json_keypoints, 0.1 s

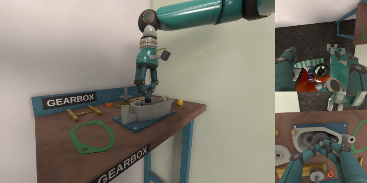R 459 -290 80, -6 7 -100, -16 98 8, 0, tips 0 -9 145, 12 12 148, -12 0 143. L 366 328 345, 0 0 -100, 0 -100 0, 126, tips 0 75 145, 12 -74 147, -12 -74 147. Base. Head -34 10. Camera 170 -53 148, 81 -56 -17, -57 -82 0
{"right": {"points": [466.5, -298.3, 199.0, 460.3, -300.0, 78.7, 457.2, -280.3, 80.3], "thumb": [0.0, -9.5, 145.1], "index": [11.5, 11.7, 148.0], "middle": [-11.5, 0.0, 143.5]}, "left": {"points": [365.7, 328.3, 464.6, 365.8, 255.2, 344.6, 365.8, 401.3, 344.6], "thumb": [0.0, 75.1, 145.4], "index": [11.5, -74.1, 146.5], "middle": [-11.5, -74.1, 146.5]}, "base": [0.0, 0.0, 0.000], "head": [-0.601, 0.166]}

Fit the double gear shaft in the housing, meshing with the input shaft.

{"right": {"points": [466.7, -298.2, 200.1, 460.5, -300.0, 79.8, 457.4, -280.3, 81.4], "thumb": [0.0, 2.0, 140.3], "index": [11.5, -3.4, 141.9], "middle": [-11.5, -2.0, 142.6]}, "left": {"points": [365.7, 328.4, 464.5, 365.8, 255.4, 344.5, 365.7, 401.5, 344.5]}}
